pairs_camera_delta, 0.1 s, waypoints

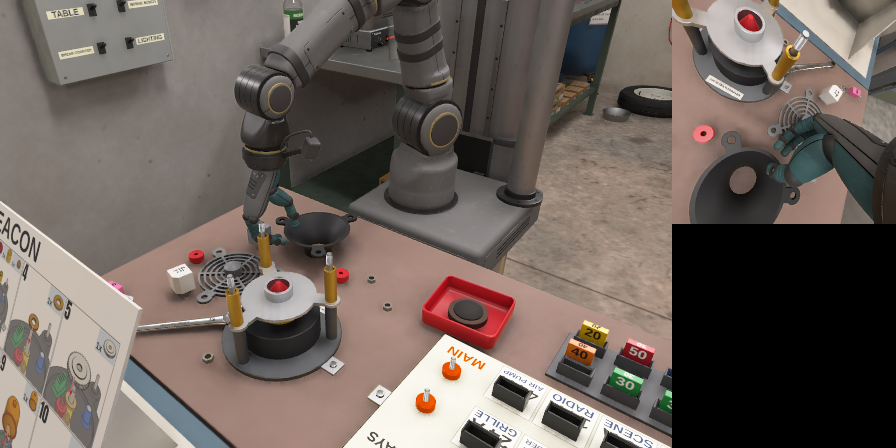R -78 10 772, 46 57 68, -71 70 -11, 19, tips 13 24 104, 20 55 105, 5 56 105. Base. Camera 470, -2 -85 -52

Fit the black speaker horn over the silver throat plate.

position x=+2 y=+1 z=+3 rotation rx=-0.3 ry=-0.1 rz=-0.1 grip=-1 thumb thumb_x=+0 thumb_y=+0 thumb_z=+0 index index_x=+0 index_y=+0 index_z=+0 middle middle_x=+0 middle_y=+0 middle_z=-1 | base forward=+0 left=+0 turn_left=+0.0
